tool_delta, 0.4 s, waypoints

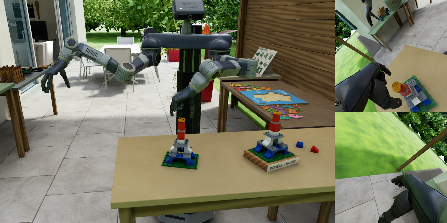R -554 335 1298, 0 100 0, -65 0 -76, 96, tips 15 -12 123, 21 106 124, 4 106 125, -13 107 122, -28 104 102. L 62 400 1090, 0 100 0, 97 0 -23, 48, tips 16 -3 124, 15 -90 125, 6 -43 74, -10 -40 66, -22 -39 60. Base. Camera 632, 0 33 94, 100 0 0

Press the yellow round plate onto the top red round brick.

R500500500t500500500 L501500500504500500474t500482500i500520500m500499499r500500500l500500500 B500500500
